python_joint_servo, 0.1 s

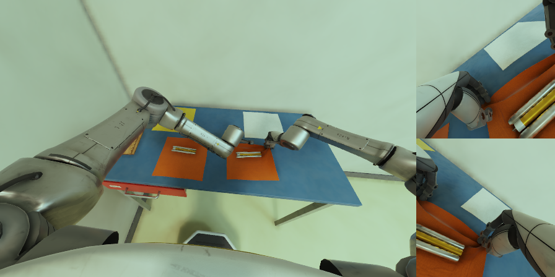R joints 46 62 -60 100 -140 56 -121, 618 -276 172, -1 0 -100, 100 -1 -1, 0, tips 20 58 129, 28 59 136, 5 53 133, -11 52 131. L joints 78 19 -108 91 35 -65 116, 631 -73 147, -1 0 -100, -100 -1 1, 16, tips 17 -39 130, 24 -69 133, 6 -74 134, -11 -75 131. Torso joints 850. Base. Head 6 50. Camera 133 6 795, 64 7 -77, 11 -99 0
right.servo_j([0.795, 1.079, -1.040, 1.749, -2.442, 0.985, -2.110])
right.gripper.move(0.000)
right.move_thumb(0.020, 0.058, 0.129)
right.move_index(0.028, 0.059, 0.136)
right.move_middle(0.005, 0.053, 0.133)
right.move_ring(-0.011, 0.052, 0.131)
left.servo_j([1.368, 0.323, -1.892, 1.595, 0.612, -1.136, 2.031])
left.gripper.move(0.016)
left.move_thumb(0.017, -0.039, 0.130)
left.move_index(0.024, -0.069, 0.133)
left.move_middle(0.006, -0.074, 0.134)
left.move_ring(-0.011, -0.075, 0.131)
torso.move(0.850)
base.move(0.000, 0.000, 0.000)
head.move(0.106, 0.874)

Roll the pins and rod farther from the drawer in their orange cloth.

right.servo_j([0.795, 1.079, -1.040, 1.750, -2.442, 0.985, -2.110])
right.move_thumb(0.022, 0.082, 0.113)
right.move_index(0.021, 0.036, 0.124)
right.move_middle(0.006, 0.046, 0.129)
left.servo_j([1.367, 0.325, -1.892, 1.603, 0.612, -1.140, 2.032])
left.gripper.move(0.000)
left.move_thumb(0.019, -0.063, 0.120)
left.move_index(0.023, -0.053, 0.128)
left.move_middle(0.006, -0.063, 0.131)
left.move_ring(-0.011, -0.069, 0.131)
head.move(0.107, 0.874)
